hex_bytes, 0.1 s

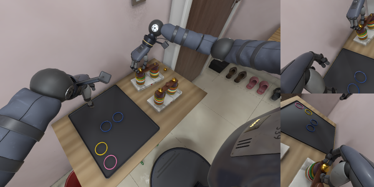R -15 511 532, 0 100 1, -86 1 -52, 28, tips 15 25 125, 24 68 125, 6 68 125, -10 40 63, -21 38 57. L -198 393 266, 0 100 0, 27 0 -96, 64, tips 15 -7 124, 24 -86 126, 6 -86 126, -10 -40 66, -21 -38 59. Base. Camera 645, -3 82 57, 100 3 0

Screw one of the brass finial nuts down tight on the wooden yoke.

7F67FF8088137F665DB578008008008008008008008008008017FE81180080080080080080080080080054F800800800800800800800800800800800800800800800800800800
